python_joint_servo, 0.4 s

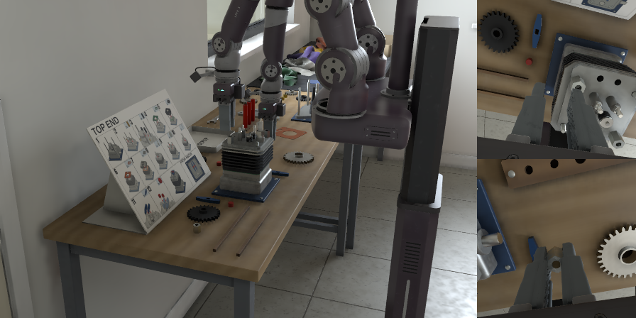R joints -15 23 42 110 -2 5 -162, 328 -120 105, 0 0 -100, -3 -100 0, 16. L joints -12 16 25 113 -2 27 -165, 378 126 217, 0 1 -100, 4 -100 -1, 27. Torso joints 842. Base. Camera -159 1514 694, 32 -88 -36, -94 -34 0
right.servo_j([-0.254, 0.404, 0.739, 1.924, -0.040, 0.079, -2.822])
right.gripper.move(0.016)
left.servo_j([-0.204, 0.271, 0.431, 1.973, -0.029, 0.472, -2.872])
left.gripper.move(0.027)
torso.move(0.842)
base.move(0.000, 0.000, 0.000)

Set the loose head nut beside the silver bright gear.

right.servo_j([-0.228, 0.416, 1.159, 1.557, -0.044, 0.011, -2.868])
right.gripper.move(0.000)
left.servo_j([-0.283, 0.345, 0.356, 1.990, -0.008, 0.456, -2.850])
torso.move(0.838)
